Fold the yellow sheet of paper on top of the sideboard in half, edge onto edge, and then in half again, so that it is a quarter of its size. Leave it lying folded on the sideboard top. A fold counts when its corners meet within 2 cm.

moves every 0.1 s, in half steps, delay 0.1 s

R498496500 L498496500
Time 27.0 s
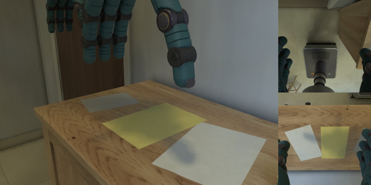C520 R497526368499600500439500579202t500381732i537616735m500616735r463616735e422356358 L437524496500600500561500421202t500620732i537383734m500383734r463383734e359357483

R498498504500508500500t500506500i500494500m500494500r500494500 L498496500
R499502510500522500500t500511500i500489500m500489500r500489500
R503508518500538500500t500511500i500489500m500489500r500489500
R507512524500554500500t500509499i500489499m500489499r500489499
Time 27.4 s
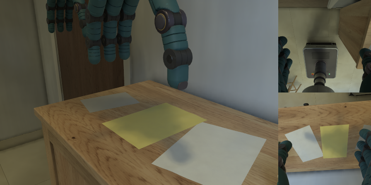C520 R498527370499600500448499585190t500389733i537607735m500607735r463607735e423357359 L437524496500600500561500421202t500620732i537383734m500383734r463383734e359357483

R508514531500564498500t500507499i500489499m500489499r500489499
R508516529500566498500t500506500i500489500m500489500r500489500
R508516529500564500500t500507500i500488500m500488500r500488500
R508514529500564500500t500508500i500487500m500487500r500487500
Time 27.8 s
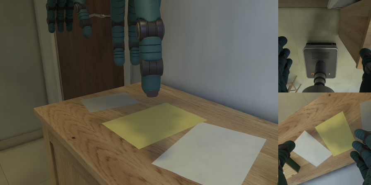C520 R500531375500600501491499600167t500398732i537593734m500594734r463594734e426359366 L437524496500600500561500421202t500620732i537383734m500383734r463383734e359357483

R508516531500564500500t500508500i500488500m500488500r500488500
R506516530500564498500t500509499i500488500m500488500r500488500
R508518529500564498500t500509499i500488500m500488500r500488500
R510518531500564498500t500510500i500488500m500488500r500488500e518526561
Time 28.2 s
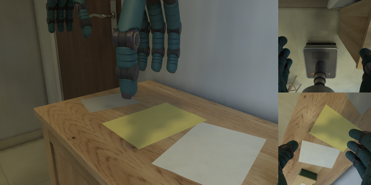C520 R502536381500600501539500592141t500408732i537578734m500578734r463578734e429362376 L437524496500600500561500421202t500620732i537383734m500383734r463383734e359357483

R510526533500564500500t500511500i500488500m500488500r500488500e522534563
R510536537500562500500t500512500i500488500m500488500r500488500
R508546533500546500500t500512500i500495500m500495500r500495500
R508552527t500512500i500495500m500495500r500495500
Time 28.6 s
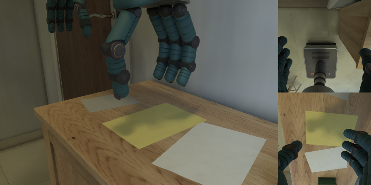C520 R505543388499600500576500565115t500420732i537563734m500563734r463563734e432368387 L437524496500600500561500421202t500620732i537383734m500383734r463383734e359357483

R503540516500502498500t500511500i500496500m500496500r500496500
R500516508t500512500
Rt500502500i500499500m500499500r500499500
R496492500t500507500i500495500m500495500r500495500
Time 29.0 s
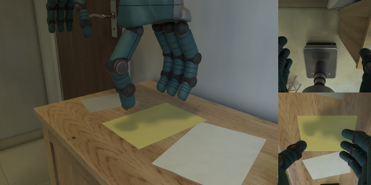C520 R506550391499600500579501561098t500434732i537559734m500559734r463559734e436375392 L437524496500600500561500421202t500620732i537383734m500383734r463383734e359357483

Rt500504500i500499500m500499500r500499500
Rt500506500i500498500m500498500r500498500
Rt500502500i500502500m500502500r500502500
R496492500t500501500
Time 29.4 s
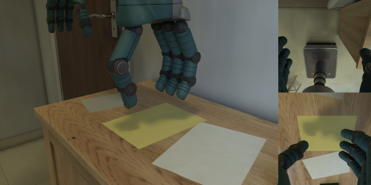C520 R506550391500600500579500562091t500438732i537557734m500557734r463557734e436374391 L437524496500600500561500421202t500620732i537383734m500383734r463383734e359357483

Ri500501500
hold
hold
R498500502
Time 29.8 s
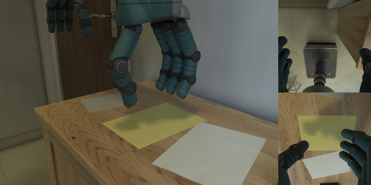C520 R506549391500600500579500562092t500438732i537558734m500559734r463559734e435374391 L437524496500600500561500421202t500620732i537383734m500383734r463383734e359357483

R497514510500500498500
R497532518
R497546518502502498500
R499550514
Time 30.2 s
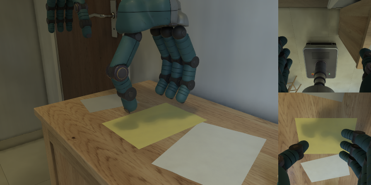C520 R506554393501600500579499562092t500438732i537558734m500559734r463559734e437376392 L437524496500600500561500421202t500620732i537383734m500383734r463383734e359357483

R498540506
R498522504500500496500
R498504500500500496500
hold
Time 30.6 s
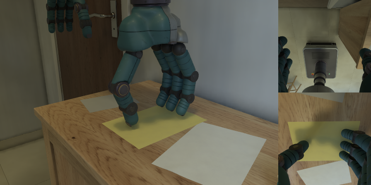C520 R506562395501600501579498561092t500438732i537558734m500559734r463559734e440382393 L437524496500600500561500421202t500620732i537383734m500383734r463383734e359357483

R496496498
hold
hold
hold
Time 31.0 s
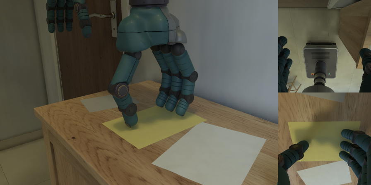C520 R506562395502600501579498561092t500438732i537558734m500559734r463559734e440382393 L437524496500600500561500421202t500620732i537383734m500383734r463383734e359357483

R498500500
R498504500
hold
hold
hold
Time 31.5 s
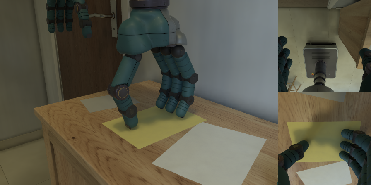C520 R506564394502600501579498561092t500438732i537558734m500559734r463559734e441383393 L437524496500600500561500421202t500620732i537383734m500383734r463383734e359357483

hold
hold
R498502502
R498506502
hold
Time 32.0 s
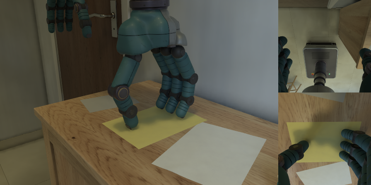C520 R506564394502600501579498561092t500438732i537558734m500559734r463559734e441383393 L437524496500600500561500421202t500620732i537383734m500383734r463383734e359357483

hold
hold
R496500500t500506500i500495500m500494500r500494500
R496498500t500511500i500489500m500489500r500489500
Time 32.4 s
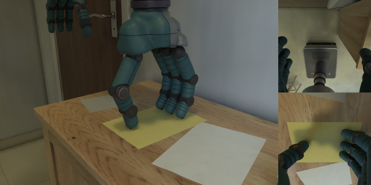C520 R506564395501600500579499561092t500438732i537558734m500559734r463559734e441384394 L437524496500600500561500421202t500620732i537383734m500383734r463383734e359357483

Rt500512500i500488500m500488500r500488500
R500498502t500512500i500488500m500488500r500488500
Rt500512500i500488500m500488500r500488500
Rt500512500i500489500m500489500r500489500
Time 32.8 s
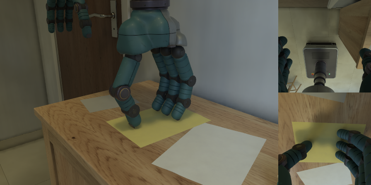C520 R506564395501600501579499561067t500450732i537545735m500545735r463545735e441384394 L437524496500600500561500421202t500620732i537383734m500383734r463383734e359357483

R498498500t500510500i500495500m500495500r500495500
Rt500505500i500497500m500497500r500497500
Rt500501500m500499500r500499500
Rt500503499i500497499m500497499r500497499
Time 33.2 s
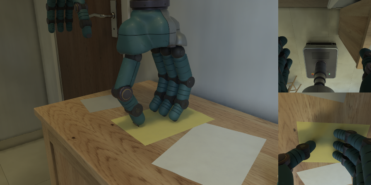C520 R506564394501600501579499561049t500459732i537536735m500537734r463537734e441384393 L437524496500600500561500421202t500620732i537383734m500383734r463383734e359357483

Rt500505498i500496499m500496499r500496499
R498494500t500507498i500496499m500496499r500496499
R498490500500500500500t500507499i500496500m500496500r500496500
R498484500t500498502i500500501m500500501r500500501
R498482502t500502502i500496501m500496501r500496501
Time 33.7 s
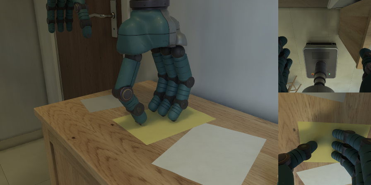C520 R506563394501600501579498561039t500465730i537532734m500532734r463532734e441383393 L437524496500600500561500421202t500620732i537383734m500383734r463383734e359357483

R498480500498500502500t500507502i500490501m500490501r500490501
R498480500t500511500i500489500m500489500r500489500
R498484502t500502500i500499500m500499500r500499500
Rt500506498i500497499m500497499r500497499
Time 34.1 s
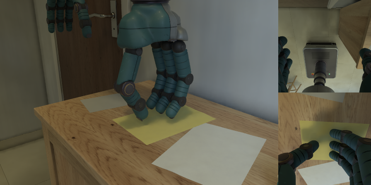C520 R506560394500600500579500561026t500470732i537524735m500524735r463524735e440382394 L437524496500600500561500421202t500620732i537383734m500383734r463383734e359357483

Rt500505500i500498500m500497500r500497500
Rt500503499m500497499r500497499
Rt500504499i500497499m500497499r500497499
Rt500499500i500499500m500500501r500500501
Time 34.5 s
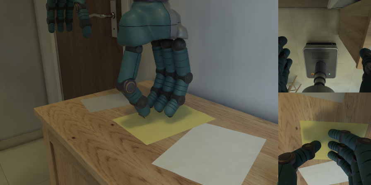C520 R506560395500600500579500561017t500476731i537521734m500521735r463521735e439381394 L437524496500600500561500421202t500620732i537383734m500383734r463383734e359357483

Rt500502499i500499499m500499500r500499500
Rt500505498i500498499m500498499r500498499
Rt500498501i500501500m500499500r500499500
Rt500500501i500499500m500499500r500499500
Rt500503500i500498500m500498500r500498500
Rt500506498i500497499m500496499r500496499
Rt500505500i500497500m500495498r500497500
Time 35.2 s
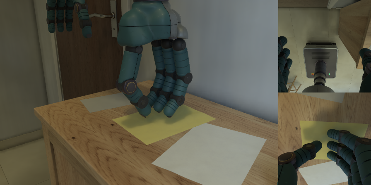C520 R506560395500600500579500561012t500479731i537519734m500519734r463519734e439381394 L437524496500600500561500421202t500620732i537383734m500383734r463383734e359357483

Rt500504500i500497500m500495498r500497500
Rt500504500m500495499
Rt500505500i500498501r500499501
Rt500506500m500496500
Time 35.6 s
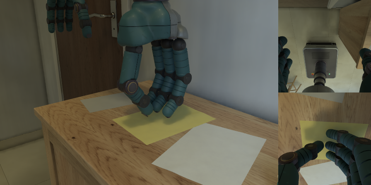C520 R506560395500600500579500561000t500485730i537516734m500513732r463516734e439381394 L437524496500600500561500421202t500620732i537383734m500383734r463383734e359357483

Rt500506499m500496499
Rt500504499m500495498
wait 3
R498486502t500490501i500505500m500508502r500504500
R498476502t500484501i500511500m500512502r500510500
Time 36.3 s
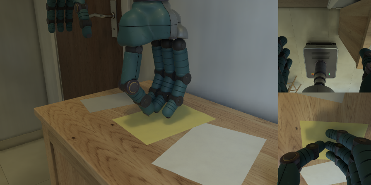C520 R506560395500600500579500561000t500487730i537515734m500512732r463516735e439381394 L437524496500600500561500421202t500620732i537383734m500383734r463383734e359357483

R498470502t500480501i500515500m500517502r500515500
R498472500t500480501i500517500m500519501r500517500
R504478504500502500500t500481500i500518500m500520500r500518500
R511484509500504500500t500481500i500518500m500519500r500518500
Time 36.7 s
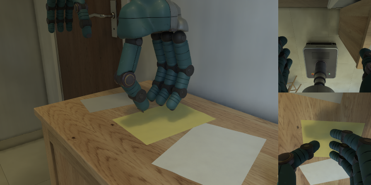C520 R506555395501600500579499561032t500468732i537530734m500529735r463530735e438378394 L437524496500600500561500421202t500620732i537383734m500383734r463383734e359357483

R515490511500506502500t500481500i500518500m500519500r500518500
R519494511t500481500i500518500m500518500r500518500
R517496511500504500500t500487500i500512500m500512500
R511496509500504498500
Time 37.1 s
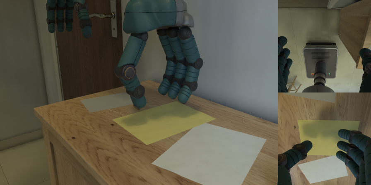C520 R509554397500600500581500558078t500446732i537552734m500552735r463552735e438379395 L437524496500600500561500421202t500620732i537383734m500383734r463383734e359357483

R504496504
hold
hold
hold
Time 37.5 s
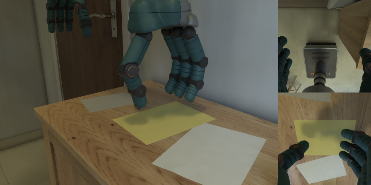C520 R511554398500600500582500557091t500439732i537558734m500558735r463559735e439380396 L437524496500600500561500421202t500620732i537383734m500383734r463383734e359357483

R498510502
R498528502
R498542500500502498500e519540509
R498544500e518540505
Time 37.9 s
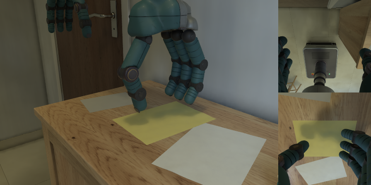C520 R511557398500600500582500557091t500439732i537558734m500558735r463559735e440382397 L437524496500600500561500421202t500620732i537383734m500383734r463383734e359357483

R498532500502500496500e514530501
R496518500
hold
hold
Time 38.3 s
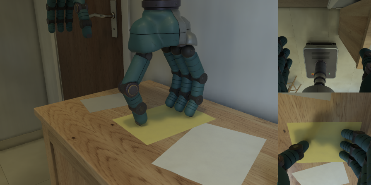C520 R512564398501600501583499556092t500439732i537558734m500558735r463559735e442387397 L437524496500600500561500421202t500620732i537383734m500383734r463383734e359357483

hold
hold
Rt500503500i500497500m500497500r500497500
R496500500500500498500t500508500i500492500m500492500r500491500
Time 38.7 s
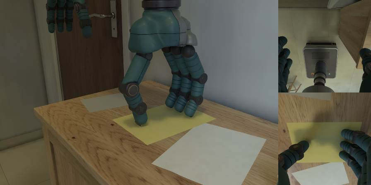C520 R512564398501600500582499557091t500439732i537558734m500558735r463559735e442388398 L437524496500600500561500421202t500620732i537383734m500383734r463383734e359357483

Rt500512500i500488500m500488500r500488500
R498500502t500512500i500488500m500488500r500488500
Rt500512500i500488500m500488500r500488500
Rt500512500i500488500m500488500r500488500
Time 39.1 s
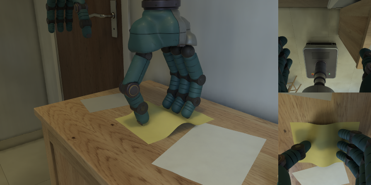C520 R511564398500600500582500557073t500447732i537548735m500548735r463548735e442388398 L437524496500600500561500421202t500620732i537383734m500383734r463383734e359357483

Rt500512500i500495500m500495500r500494500
Rt500505500i500495500m500495500r500495500
Rt500503499r500497499
Rt500505499i500496499m500495499r500495499
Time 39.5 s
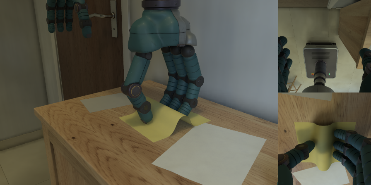C520 R511564398500600500582500557053t500456732i537537735m500537735r463537735e442388398 L437524496500600500561500421202t500620732i537383734m500383734r463383734e359357483

Rt500509498i500495499m500495499r500495499
hold
Rt500507499i500496500m500497500r500496500
Ri500497500m500497500
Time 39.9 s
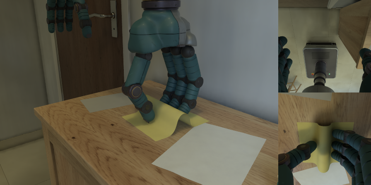C520 R511564398501600500582499557041t500463730i537532734m500532734r463532734e442388398 L437524496500600500561500421202t500620732i537383734m500383734r463383734e359357483

R498498500t500503500i500497500m500497500r500497500
R498494500t500504500i500497500m500497500r500496500
R498490500t500504500i500497500m500497500
R498484500t500504500i500497500m500497500r500497500
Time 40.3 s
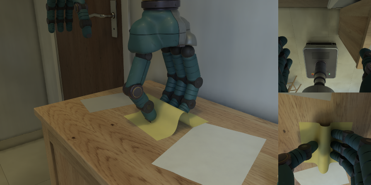C520 R512564398501600500582499557034t500467730i537529734m500529734r463528734e442388398 L437524496500600500561500421202t500620732i537383734m500383734r463383734e359357483

R498482500500500500500t500504499i500497499m500496499r500497499
R498478500500500502500i500497499r500496499
R498480502t500503500i500497500m500497500
R498484500
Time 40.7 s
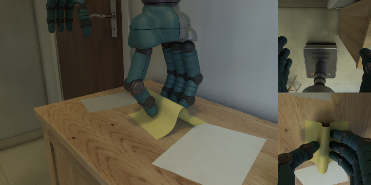C520 R512561398501600500582499557026t500471729i537526733m500525733r463524733e441386397 L437524496500600500561500421202t500620732i537383734m500383734r463383734e359357483

R496492500t500502500i500498500m500498500r500498500
Rt500503500i500497500m500497500r500498500
Rr500498500
Rr500498500
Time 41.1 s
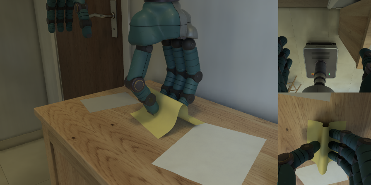C520 R512560398500600500582499557021t500474729i537523733m500522733r463522733e441385397 L437524496500600500561500421202t500620732i537383734m500383734r463383734e359357483

Rt500503500i500498500m500498500r500497500
Rt500503501i500497500m500497500
Rt500504501m500497500r500497501
Rt500504501i500497501m500496500r500497501
Rt500504501i500497501m500496500
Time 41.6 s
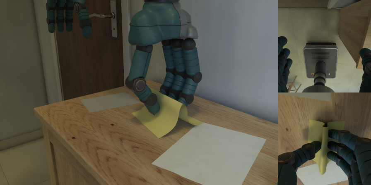C520 R512560398500600500582500557014t500477730i537520733m500519733r463519733e441385397 L437524496500600500561500421202t500620732i537383734m500383734r463383734e359357483

Rt500504500m500496499r500497500
Rt500505500i500497501m500495499
Rt500506499i500498500m500495498
Rt500506499m500495499
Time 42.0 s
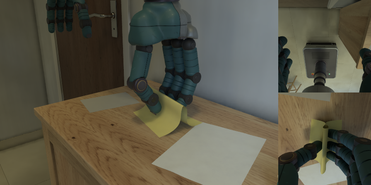C520 R512560398500600500582500557005t500482731i537517735m500515733r463516734e441385397 L437524496500600500561500421202t500620732i537383734m500383734r463383734e359357483

Rt500506499m500495499r500500501
Rt500505499
Rm500495498
Rm500494498
hold
R496494500
R496480500
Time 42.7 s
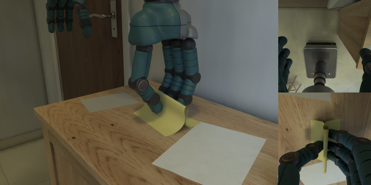C520 R512560398500600500582500557000t500485731i537515734m500513733r463516735e441385397 L437524496500600500561500421202t500620732i537383734m500383734r463383734e359357483

R494462498
R492444498498500502500
R486438495498500504500
R473446490493500512500
